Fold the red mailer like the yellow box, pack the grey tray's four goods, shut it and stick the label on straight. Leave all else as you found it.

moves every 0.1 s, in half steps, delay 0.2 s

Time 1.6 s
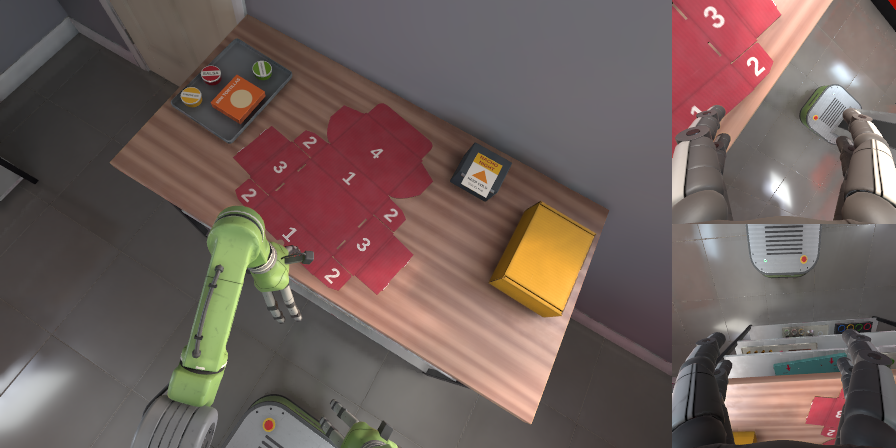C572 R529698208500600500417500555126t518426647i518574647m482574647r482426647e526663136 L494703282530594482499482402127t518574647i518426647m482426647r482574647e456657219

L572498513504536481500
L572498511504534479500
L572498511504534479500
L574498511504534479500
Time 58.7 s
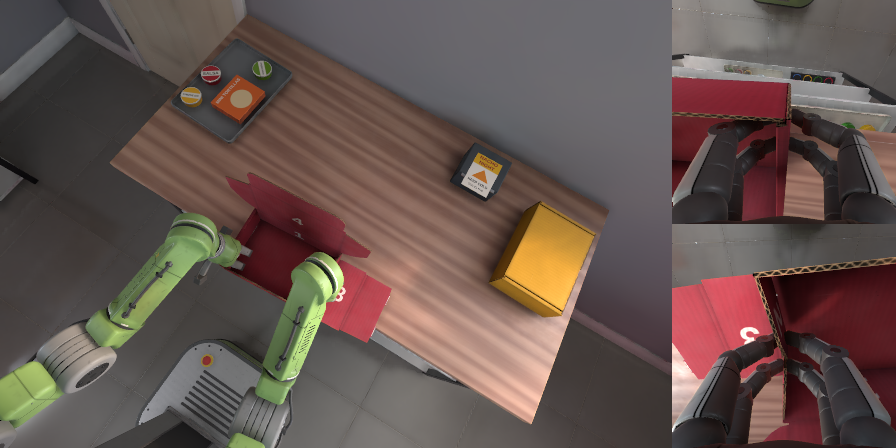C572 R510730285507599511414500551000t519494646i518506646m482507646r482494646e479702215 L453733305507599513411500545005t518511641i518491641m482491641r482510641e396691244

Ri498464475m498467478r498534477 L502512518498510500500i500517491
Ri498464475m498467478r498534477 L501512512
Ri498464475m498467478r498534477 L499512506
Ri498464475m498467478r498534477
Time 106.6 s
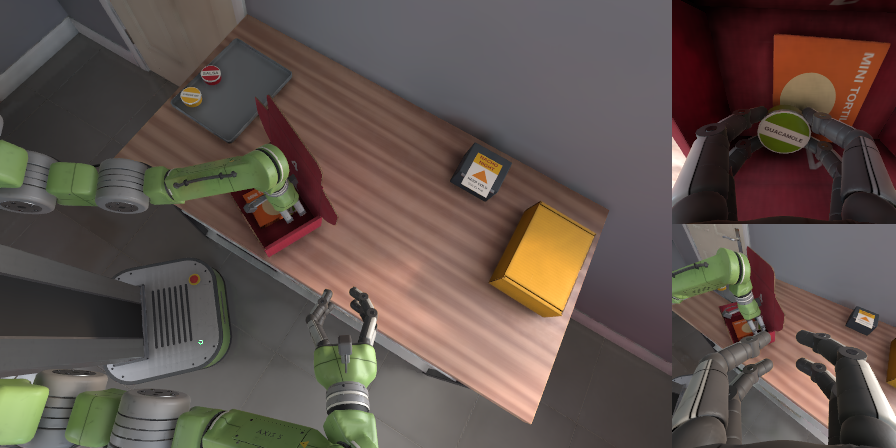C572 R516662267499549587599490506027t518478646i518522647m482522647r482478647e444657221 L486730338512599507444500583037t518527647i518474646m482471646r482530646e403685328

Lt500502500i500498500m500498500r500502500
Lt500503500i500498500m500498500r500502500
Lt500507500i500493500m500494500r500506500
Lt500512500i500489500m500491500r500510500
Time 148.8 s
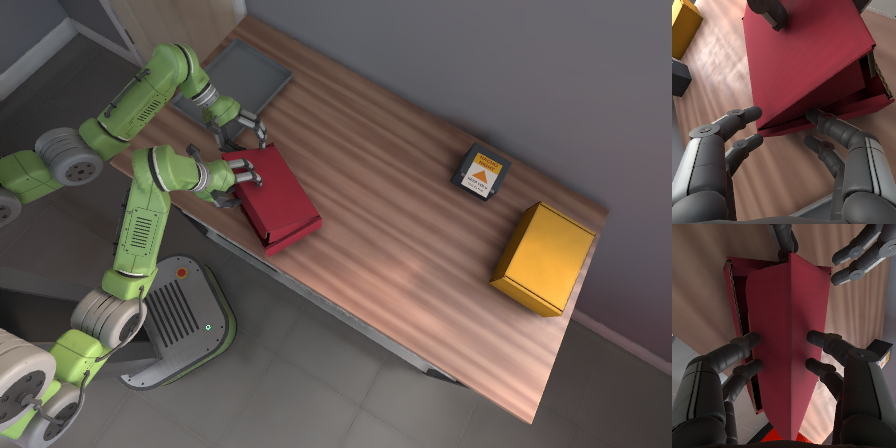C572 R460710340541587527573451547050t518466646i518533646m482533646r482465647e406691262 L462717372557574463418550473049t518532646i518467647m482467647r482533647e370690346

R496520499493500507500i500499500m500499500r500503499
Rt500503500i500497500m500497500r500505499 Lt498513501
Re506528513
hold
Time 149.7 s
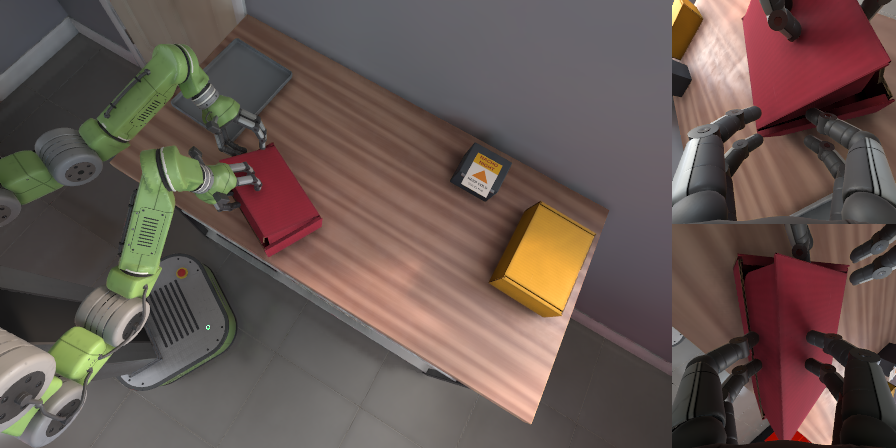C572 R459712339538589524575455549051t518465647i518533646m482533646r482465647e407693263 L462717372557574463418550473049t518532646i518467646m482467647r482533647e370690346

R485534494490500513500t500499500i500500501m500499500r500499500 L484482516
R487538494490500513500m500499500 L482466518508508501500
R492534497493500511500 L491460509514518500500t499503500
R496528497495500509500i500498500 L498464500518526500500t501501500i500491500m500491500r500509500
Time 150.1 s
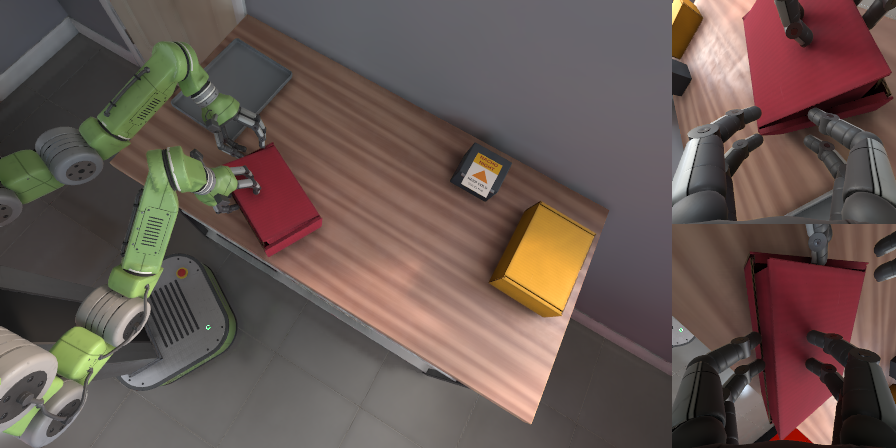C572 R457718338530593519578464551050t518467646i518534647m482534646r482468647e407692263 L460715374556575464417549473060t517542647i518467646m482467647r482533647e370688347

R500522496 L501472496520530500500t502504500i500485500m500485500r500515500
R500516496 L505476493522530499500t502510500i500481500m500481500r500519500
Ri500496500 L511482493522530501500t501514500i500481500m500481500r500519500
R500500496m500498501 L515486490522530501500t500518500i500482500m500481500r500519500
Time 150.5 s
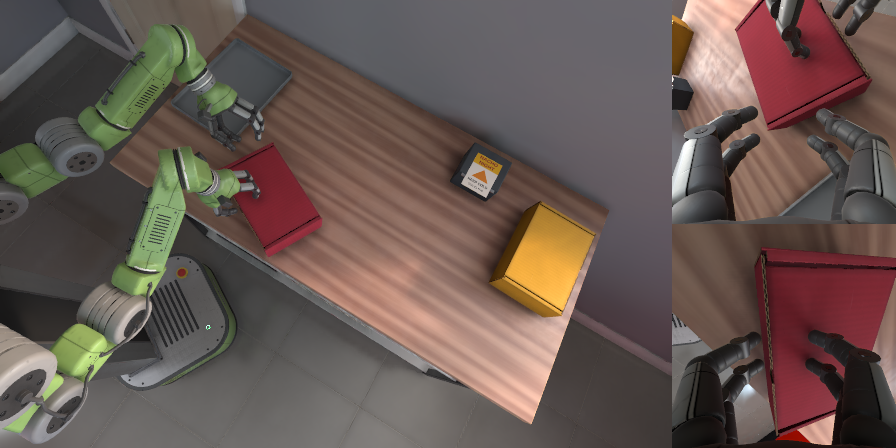C572 R456722338527595517580468551052t518467646i518535647m482534646r482467647e408692264 L459708375550579464414552495074t518547647i518457647m482457647r482543647e374683349

R502470498i500494500m500497501 L517490490520530500500t500515500i500482500m500482500r500519500
R507436495 L519490488520530500500t500513500i500484500m500484499r500516499
R515408488502500498500i500499500m500499500 L516490486522530499500
R537420475505500493500t500505501i500495500m500495500r500506500 L516492484522530499500t500506500
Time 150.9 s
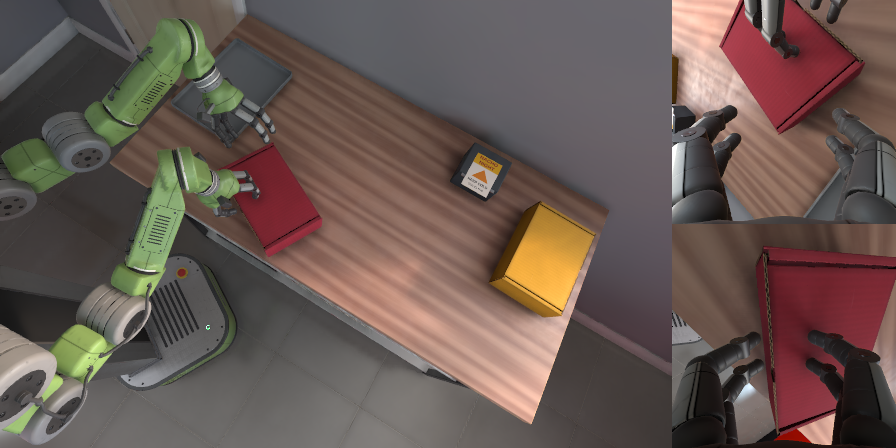C572 R456719338526595517580469552049t518467646i518532647m482533647r482467647e409689265 L462706373542584466416550522118t518567647i518433647m482433647r482567647e380680350

R568452459507500491500t500510501i500490500m500489500r500511500 L516494486522530499500t500503499i500499500
R590482449507500489500t500511500i500489500m500488500r500512500 L516498486522530499500
R598498446508500487500t500506500i500494500m500494500r500505500 L518500486522530499500
R598502446508500485500i500499500 L518498486522530501500
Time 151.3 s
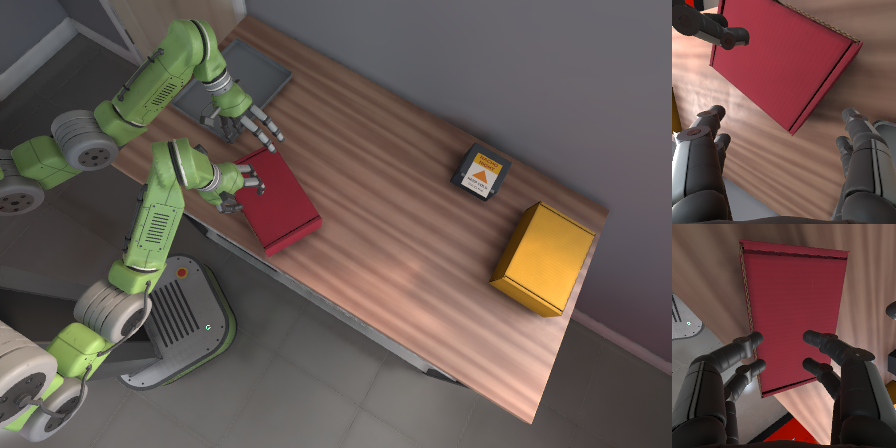C572 R467705332530593520578464550035t518474647i518525647m482526647r482474647e412686263 L466705371535589472424545547127t518574647i518426647m482426646r482574646e385679350

R598500444508500485500t500503499i500496499m500496499r500503499 L518496486522530499500
R596498444508500485500t500502500i500499500m500498500r500502500 L516498486520530500500
R596498446508500487500t500502499i500496499m500496499r500503499 L515500488520530500500
R596498448508500487500t500502500i500497499m500497499r500503500 L516500486522530499500
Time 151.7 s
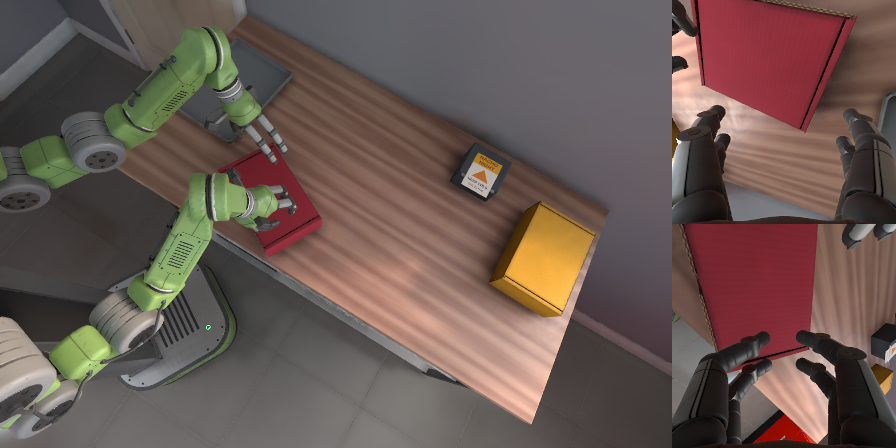C572 R488705321539589525574454548025t518479646i518520646m482520647r482478646e417691259 L470705368530593479437536569127t518574646i518426647m482426646r482574646e389678348

R598500448508502485500t500501500i500501500m500501500r500501500 L516500486522530499500
R596500446508502485500 L518502486520528500500
R596500446508500485500i500502501 L518510486518526500500
R596498446508500485500 L515512488514518500500
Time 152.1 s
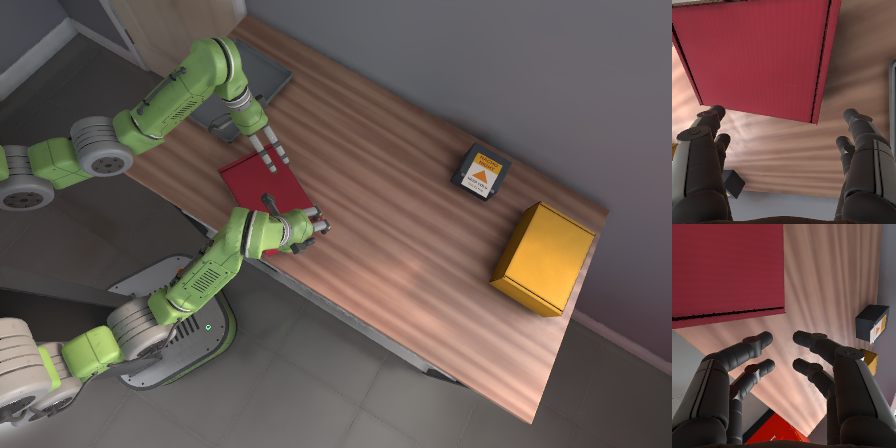C572 R508705310547583530570444545022t518481646i518519646m482518646r482481646e424693256 L474705366526596487454524586127t518574646i518426647m482426646r482574646e394678346

R596498448508500485500 L507508491506510499500
R596500448508500487500
R594500448508500487500
R595498450510502485500
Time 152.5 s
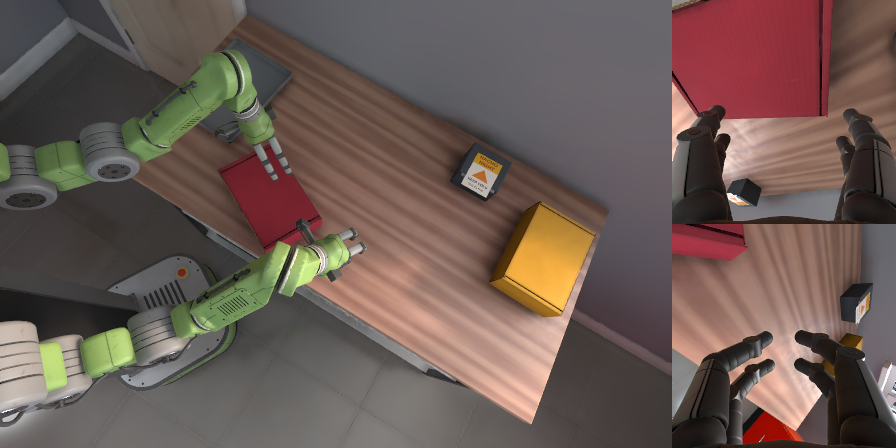C572 R529705299554577535564436542023t518480646i518520647m482520646r482481646e433693253 L476707364525596491465518592127t518574646i518426647m482426646r482574646e395680344

R597498450510502485500
R596500448508500487500 L498498500
R596500448506500487500
R593504452505500489500
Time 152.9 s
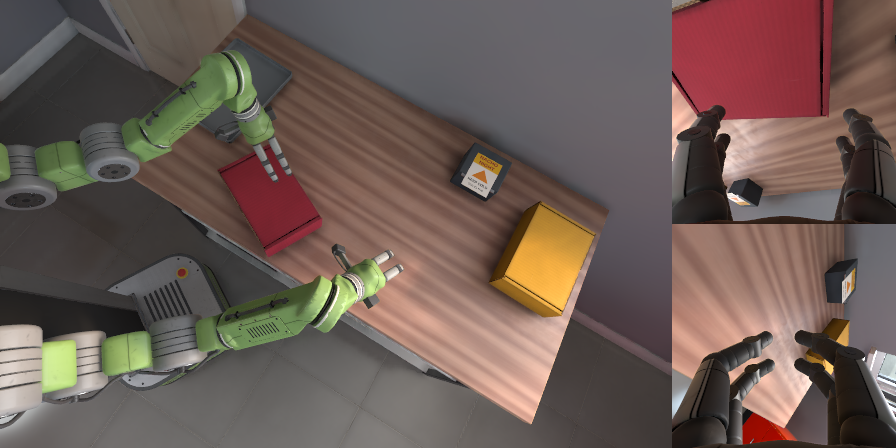C572 R550705288561569540558428537023t518480646i518520647m482520646r482481646e443691249 L476707364525596491465518592127t518574646i518426647m482426646r482574646e395680344

R587514455
R565516468
R529508486
hold
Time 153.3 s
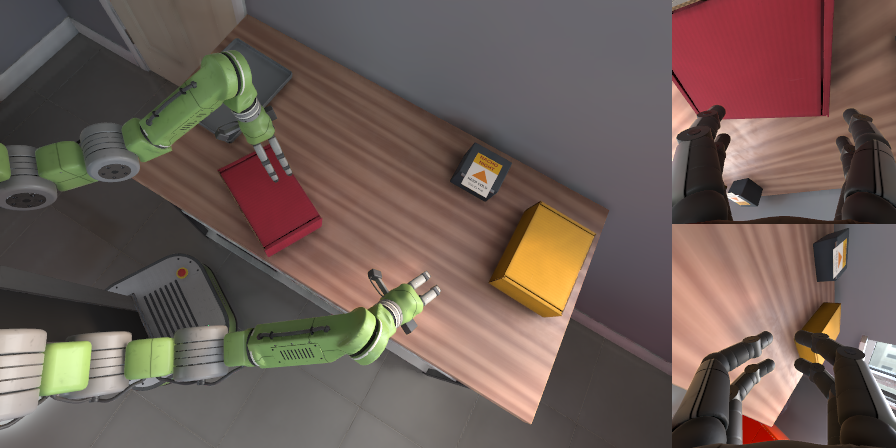C572 R569708277564565542554424536023t518480646i518520647m482520646r482481646e455686245 L477707364525596491465518592127t518574646i518426647m482426646r482574646e395680344

R494496503
hold
hold
hold
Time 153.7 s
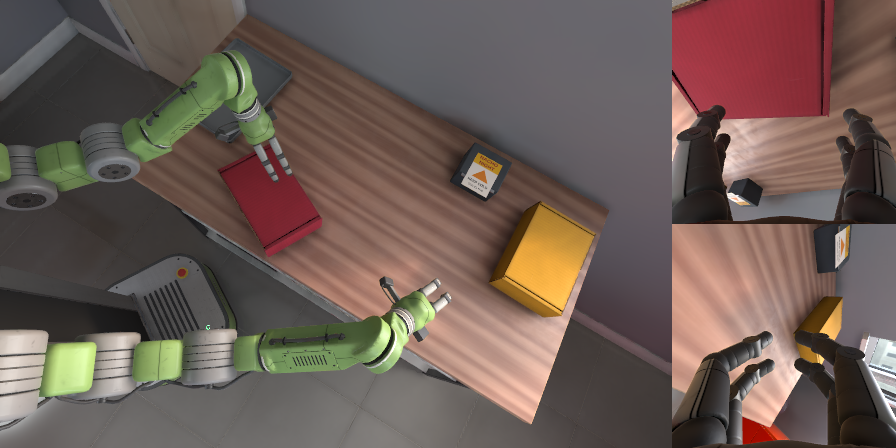C572 R571708276564565541554424536023t518480646i518520647m482520646r482481646e456686245 L476707364525596491465518592127t518574646i518426647m482426646r482574646e395680344

R499498504
L498500502
hold
hold
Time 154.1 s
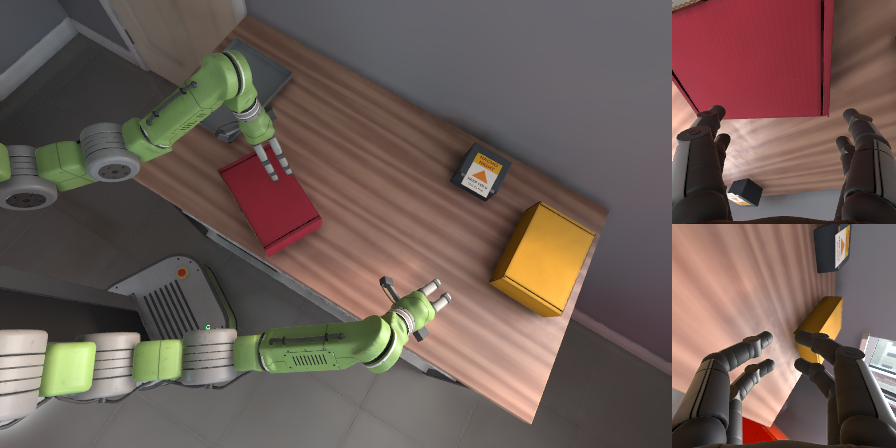C572 R571708277564565541554424536023t518480646i518520647m482520646r482481646e456685245 L477707364525596491465518592127t518574646i518426647m482426646r482574646e395680344

R496498500 L496498500
hold
B502494506
B505484516
B510472529
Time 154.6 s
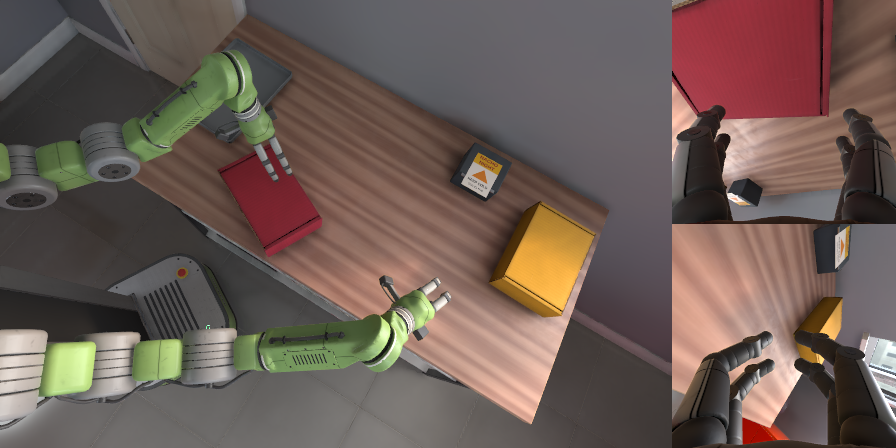C572 R571708277564565541554424536023t518480646i518520647m482520646r482481646e456686245 L477707364525596491465518592127t518574646i518426647m482426646r482574646e396680344

B514462539
B517453548
B520447554
B522442559
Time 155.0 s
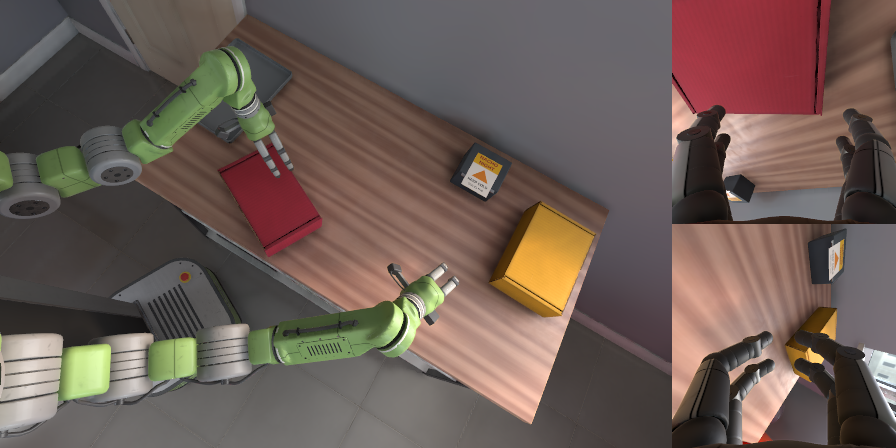C572 R580708289560565547550424540023t518480646i518520647m482520646r482481646e471685246 L478707367526596493457518588127t518574646i518426647m482426646r482574646e400680339

B523441561
B522442561
B521445558
B519450552
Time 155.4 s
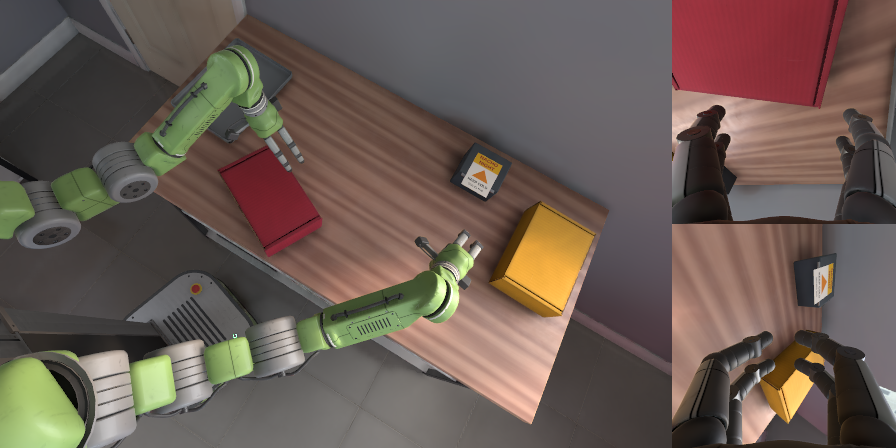C572 R595708311551565557543424548023t518480646i518520647m482520646r482481646e494685252 L481707371527596498442518580127t518574646i518426647m482426646r482574646e409680330

B516458544
B512468534
B508478523
B503489511
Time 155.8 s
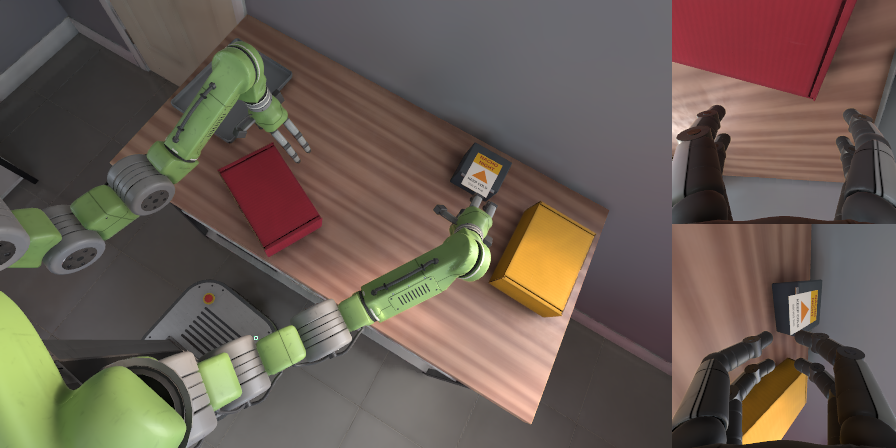C572 R604709333542565563536424554023t518480646i518520647m482520646r482481646e511686259 L483708376527596502431518571127t518574646i518426647m482426646r482574646e416680325

hold
hold
hold
hold
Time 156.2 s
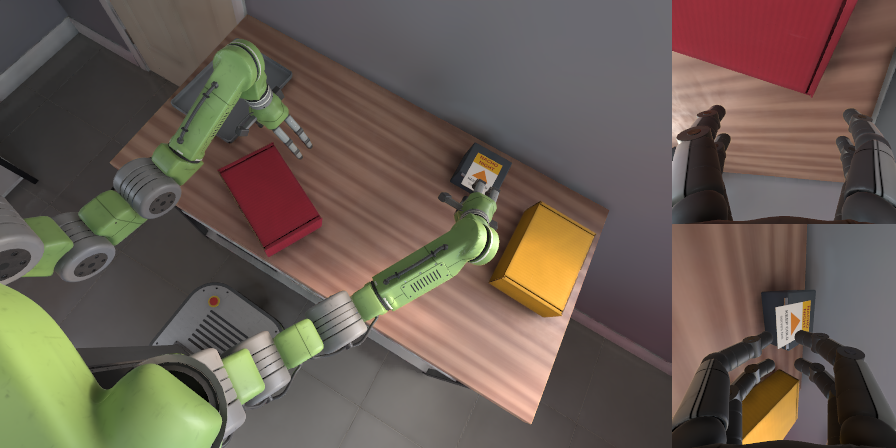C572 R605708338541565565534424555023t518480646i518520647m482520646r482481646e513686260 L482707377527596503429518568127t518574646i518426647m482426646r482574646e417680325

hold
hold
hold
hold
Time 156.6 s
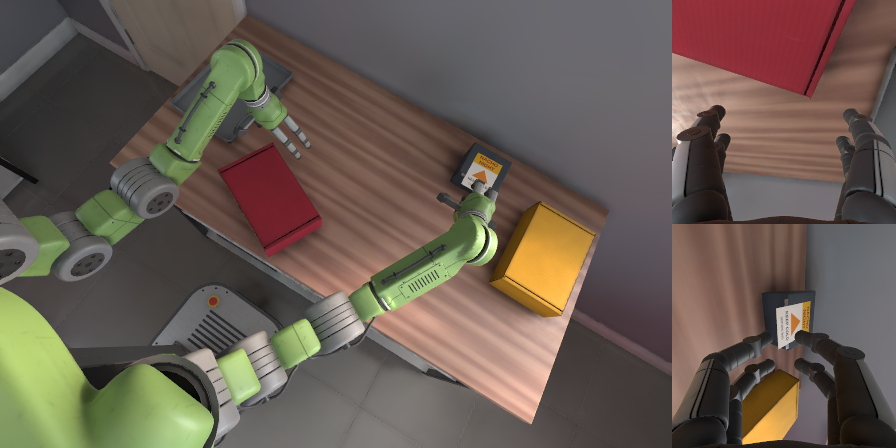C572 R605709338541565564534424555023t518480646i518520647m482520646r482481646e514686260 L482708377527596502429518568127t518574646i518426647m482426646r482574646e417680325

hold
hold
R501524508
R506548513500498500500
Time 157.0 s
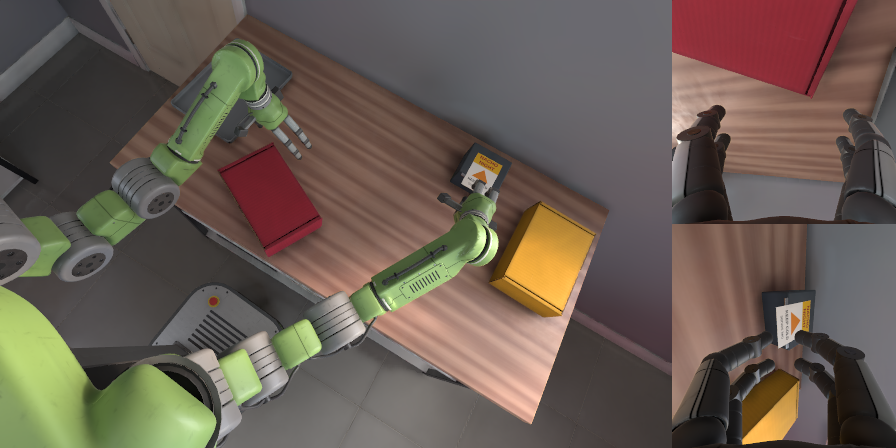C572 R605708337541565565534424555023t518480646i518520647m482520646r482481646e514686260 L482707377527596503429518568127t518574646i518426647m482426646r482574646e417680325

R506562517502496500500
R508554519
R511536527
R516510534
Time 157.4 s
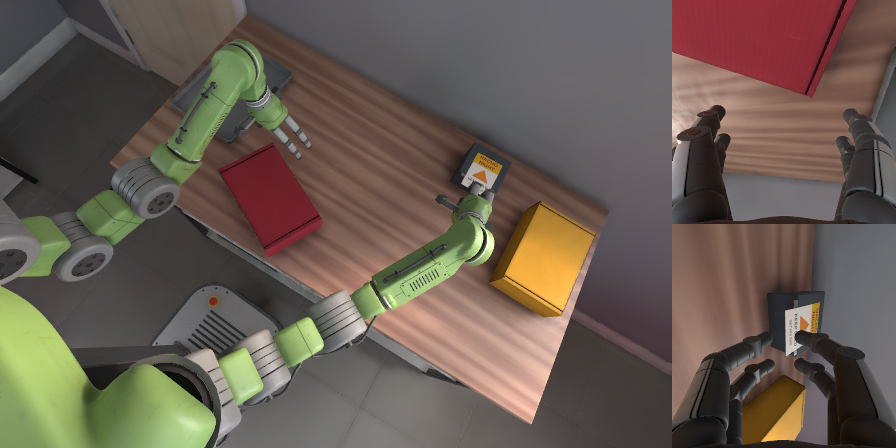C572 R606718341539564566533423555023t518480646i518520647m482520646r482481646e515687261 L482708377527596503429518568127t518574646i518426647m482426646r482574646e417680325

R519500540
R519500538
R511498523
R503496508500500500500
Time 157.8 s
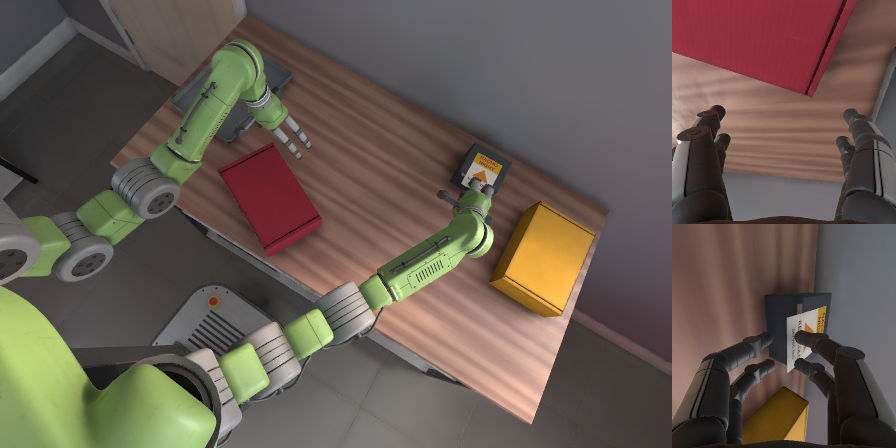C572 R611722348539564566533423555023t518480646i518520647m482520646r482481646e520681267 L482707377527596503429518568127t518574646i518426647m482426646r482574646e417680325

hold
Rt500502500i500497500m500498500r500502500
Rt500504500i500495500m500495500r500504500
R496496499t500504500i500494500
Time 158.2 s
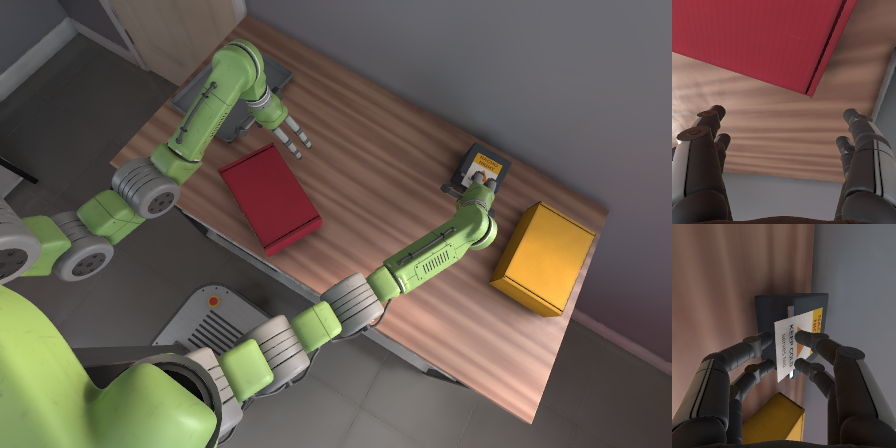C572 R612722350539564566533423555023t518480646i518520647m482520646r482481646e521679268 L482707377527596503429518568127t518574646i518426647m482426646r482574646e417680325

Rt500504500i500494500m500495500r500504500
Rt500504500i500494499m500495500r500504500
Rt500504500i500494499m500495500r500504500
Rt500504500i500495500m500495500r500504500
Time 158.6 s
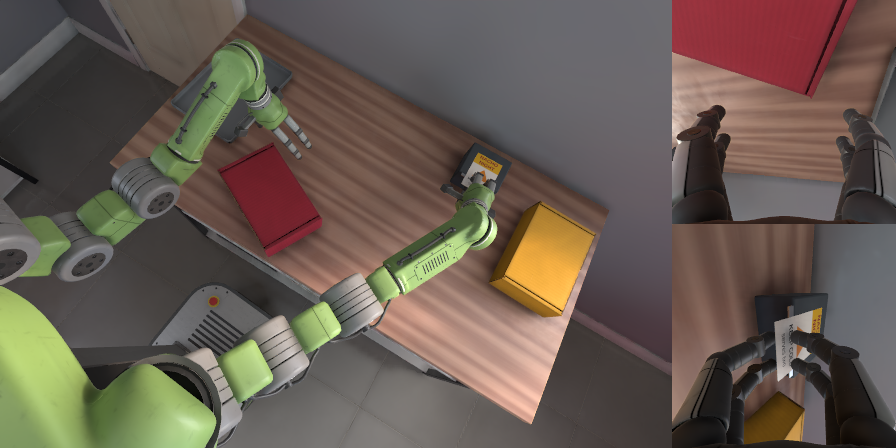C572 R612722350539564566533423555012t518485646i518514647m482515647r482485646e521679268 L482708377527596503429518568127t518574646i518426647m482426646r482574646e417680325

Rt500504500i500496500m500495500r500504500
Rt500504500i500499500m500495500r500504500
Rt500499500i500501500m500495500r500504500
Rm500500499r500504500
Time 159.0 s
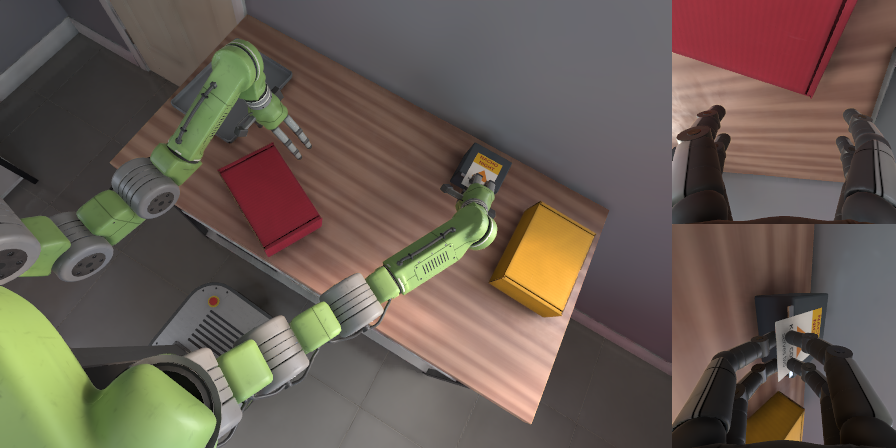C572 R612721350539564566533423555003t518490647i518509647m482509647r482489646e521679267 L482707377527596503429518568127t518574646i518426647m482426646r482574646e417680325

Rm500500499r500505500
Rt500501500i500499500m500497499r500504500
Rt500505498i500492497m500490497r500507497
Rt500509496i500486494m500484493r500513493
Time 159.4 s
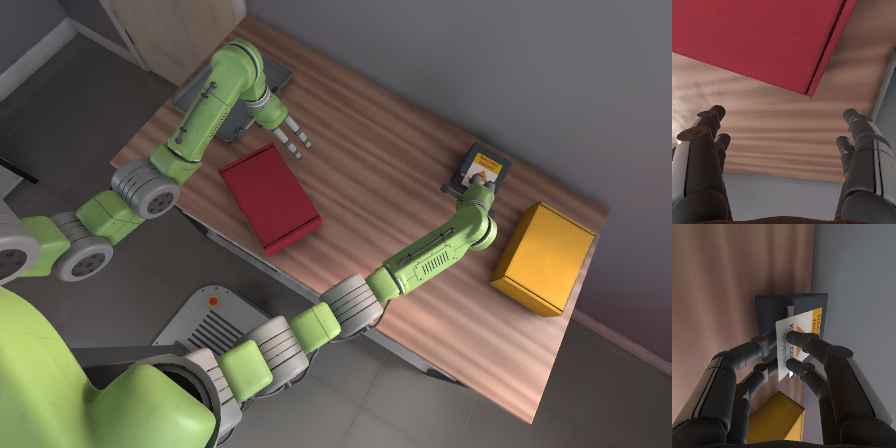C572 R612722350539564566533423555006t518488647i518510647m482510647r482491647e521680267 L482707377527596503429518568127t518574646i518426647m482426646r482574646e417680325

Rt500512495i500483492m500480491r500517491
Rt500509496m500481491
Ri500484492
R496504499t500507497r500514493
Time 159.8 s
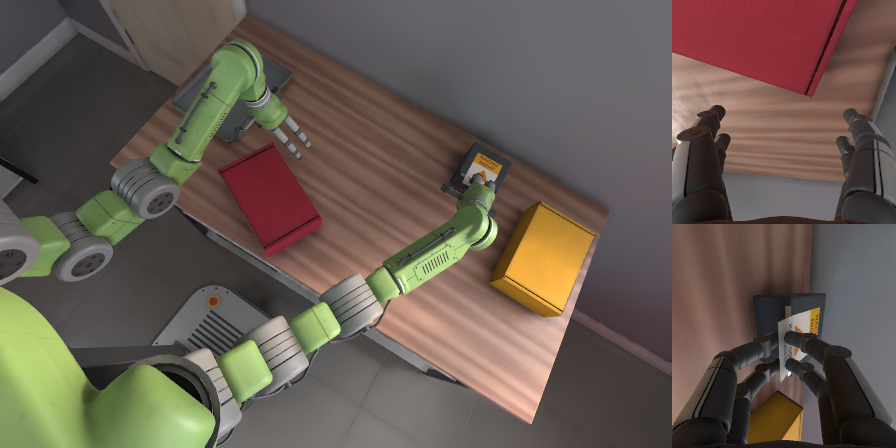C572 R612721350540564566533423555000t518493645i518508646m482508647r482493646e521679267 L482707377527596503429518568127t518574646i518426647m482426646r482574646e417680325

hold
R496502499
hold
hold
